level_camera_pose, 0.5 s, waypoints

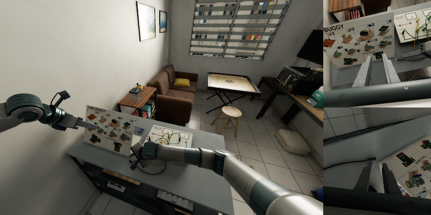R -180 688 404, -50 80 33, -59 -59 56, 28. L -355 420 420, 22 82 53, 92 0 -38, 28. Base. Camera 768, 0 59 81, 100 0 0
R455672351450580533441441556028 L411605355522582553592500462028 B500500500

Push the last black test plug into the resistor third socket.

R453672351453581535414449501028
